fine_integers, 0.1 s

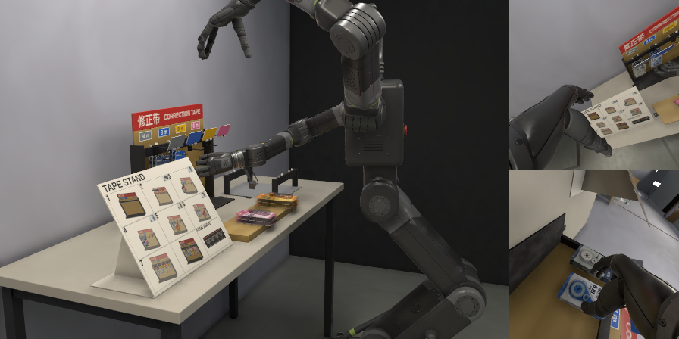R 611 0 168, 97 -14 -21, 15 99 3, 59, tips 15 10 124, 24 83 125, 6 84 125, -10 40 65, -22 39 59. L 370 365 567, 0 0 -100, -100 0 0, 96, tips 15 12 123, 21 -106 124, 4 -106 125, -13 -107 122, -28 -104 102. Base. Camera -78 1749 542, 26 -95 -19, -97 -26 -1
61061,16,16792,1519,17813,-852,5888,1486,986,12447,2395,8349,12518,603,8399,12535,-986,4025,6513,-2170,3908,5932,37000,36537,56679,22189,-22176,19,9600,1501,1197,12309,2111,-10565,12424,400,-10618,12530,-1256,-10691,12154,-2816,-10436,10223,0,0,0

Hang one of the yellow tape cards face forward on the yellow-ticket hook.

58238,-309,17878,1565,19564,-937,5261,1535,1699,12398,2345,7984,12518,603,8083,12486,-987,4032,6600,-2147,3941,5918,37029,36560,56668,22197,-22183,22,9600,1500,1197,12309,2112,-10565,12424,400,-10618,12530,-1257,-10691,12154,-2817,-10436,10223,12,4,-2
